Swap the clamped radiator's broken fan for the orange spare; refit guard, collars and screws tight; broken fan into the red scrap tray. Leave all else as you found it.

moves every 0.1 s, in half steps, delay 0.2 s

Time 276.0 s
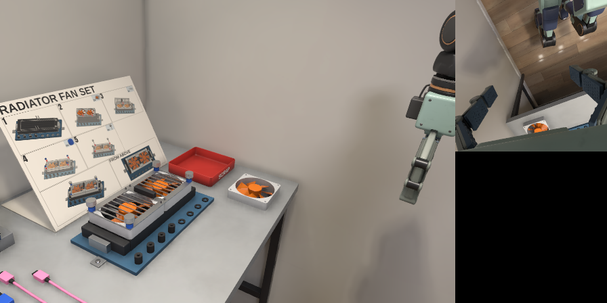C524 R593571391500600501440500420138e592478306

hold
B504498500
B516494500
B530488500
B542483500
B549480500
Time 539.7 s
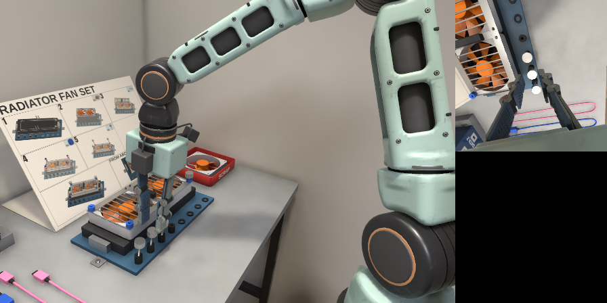C524 R468601391493600504589508455030e547486373

hold
R500508500501500502500
R502516499501500504500
R502518499502500506500
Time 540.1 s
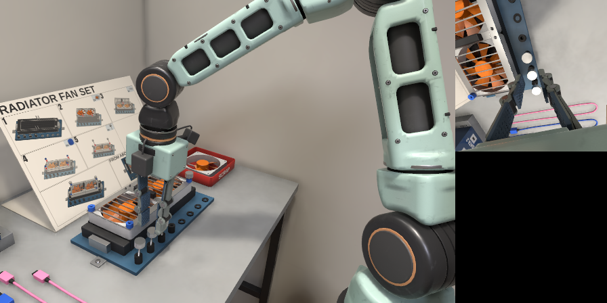C524 R468601391493600504589508455030e547486374

R500516500
R500510500501500502500
hold
hold
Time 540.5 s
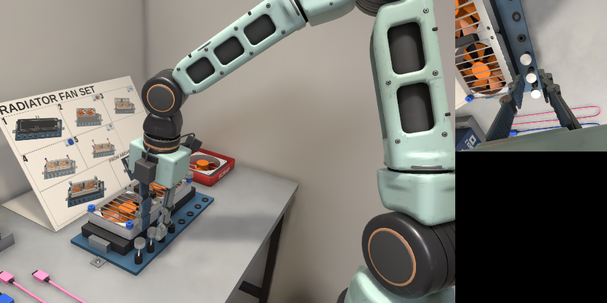C524 R468605391490599505589511455030e547486374

R500500500500500500482
hold
hold
hold
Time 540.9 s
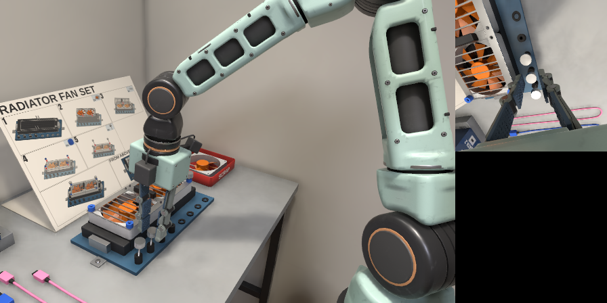C524 R468605391490599506589512455030e547487374

hold
hold
R500498500500500500492
R502484499
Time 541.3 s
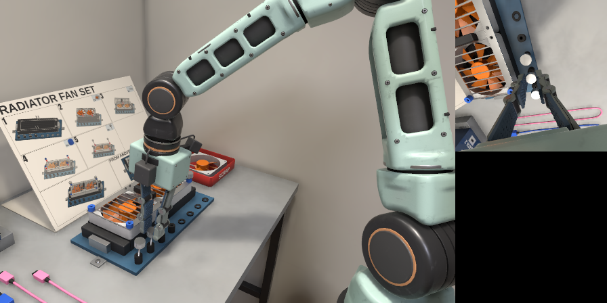C524 R468605391490599506589511455019e546487374

R504468499500498500500
R504450499500484496500
R504436499498468490500
R502434499497460486500
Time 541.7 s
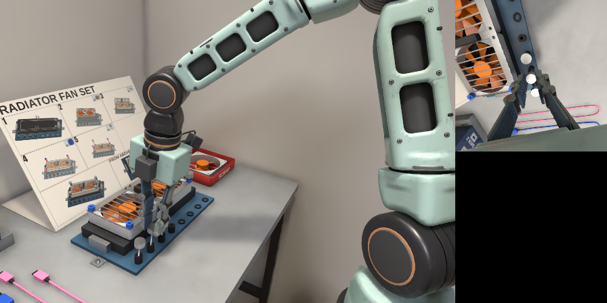C524 R469602391490599506589512456019e548485372

R500442500495458487500
R493462503496462491500
R481478507498462494500
R457492516499446496500
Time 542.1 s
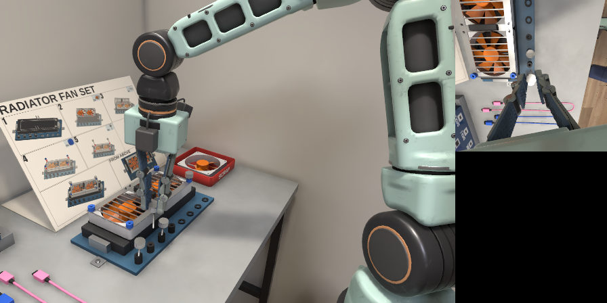C524 R469588391497600502598503482019e550485371

R434498525499426498500
R419502530500410500500
R412502533501400502500
R410500534501398504500
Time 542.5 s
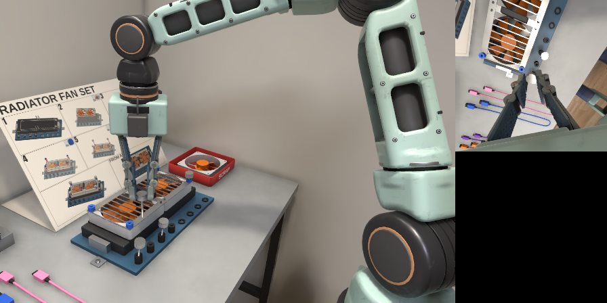C524 R460585394500600500597500524019e544491382

R414500532501402502500e431574545
R429502527503418501500e438564530
R444504521503436501500
R466508513501460504500
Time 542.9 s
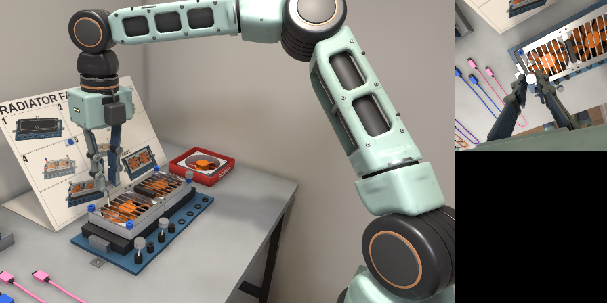C524 R441585402500600500554500584019e528507395

R485514506501482502500
R494510502501494502500
hold
hold
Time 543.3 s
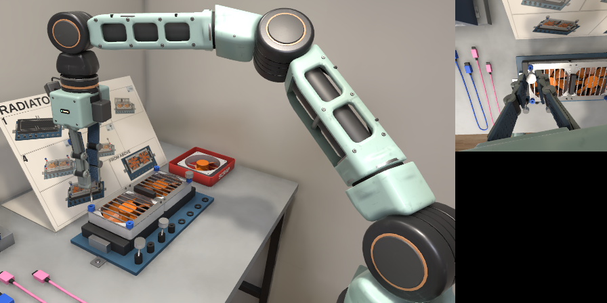C524 R433587405500600501524500597019e521515397

R502506499
R501512497
R502516499
R500516500
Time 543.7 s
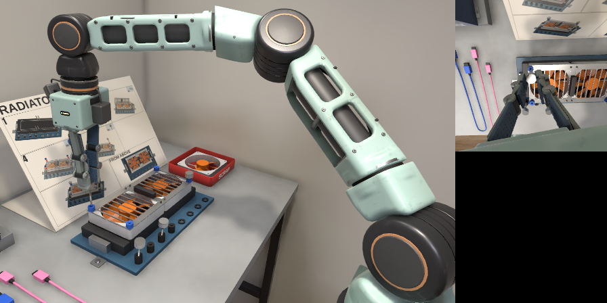C524 R433588405499600501523499597019e521515397

R500516500
R500514500
R500508500
hold
